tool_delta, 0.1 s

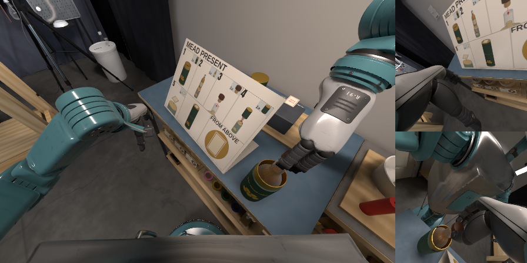R 181 247 116, 0 100 0, -71 -1 -71, 22, tips 15 28 124, 21 65 126, 4 65 125. L -166 374 267, 0 100 0, 2 0 -100, 96, tips 15 12 123, 21 -106 124, 4 -106 125. Base. Camera 498, 0 81 58, 100 0 0

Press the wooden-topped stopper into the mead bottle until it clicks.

R500500507500500500485t501516496i499488497m500496498 L500500500 B500500500
